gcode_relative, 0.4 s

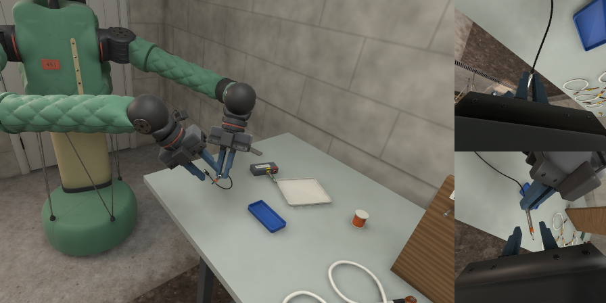R 969 328 197, 19 65 -73, 33 66 67, 37. L 946 382 163, 32 -31 -89, 70 72 0, 10. Camera 1514 79 616, -75 41 -51, 42 90 10

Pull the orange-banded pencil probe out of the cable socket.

T1 G91 G1 X6.5 Y18.7 Z-23.1 A-0.1 B0.2 C0.1 S26.0
T2 G91 G1 X0.1 Y-0.3 Z0.0 A0.0 B0.0 C0.0 S0.0
